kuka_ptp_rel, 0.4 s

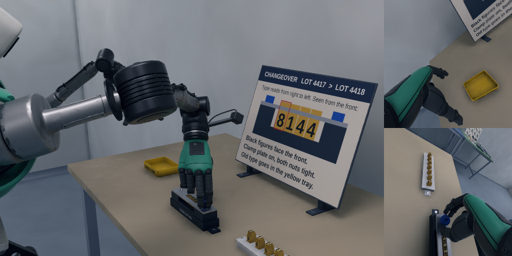R joints 116 27 -120 85 102 -107 171, 497 -204 68, 2 0 -100, -50 -87 -1, 30, tips 15 25 124, 23 69 125, 6 69 125, -10 40 66, -21 39 60. L joints 56 50 -27 113 49 -95 35, 541 252 158, 0 0 -100, -100 0 0, 96, tips 15 12 123, 23 -106 124, 6 -106 125, -10 -40 66, -21 -39 60. Torso joints 233. Base. Camera 11 -1055 511, 46 85 -27, 87 -48 -4

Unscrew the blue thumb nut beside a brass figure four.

R: PTP_REL {A1 0.06, A2 0.03, A3 0.11, A4 0.10, A5 -0.15, A6 0.15, A7 -0.21}
R: GRIP(23.5)
R: SET_thumb({thumb_x 0.1, thumb_y 4.9, thumb_z 0.0})
R: SET_index({index_x 0.0, index_y -4.9, index_z 0.0})
R: SET_middle({middle_x 1.0, middle_y -3.9, middle_z 0.1})
L: PTP_REL {A1 -0.02, A2 0.04, A3 0.05, A4 -0.06, A5 0.05, A6 0.05, A7 -0.06}
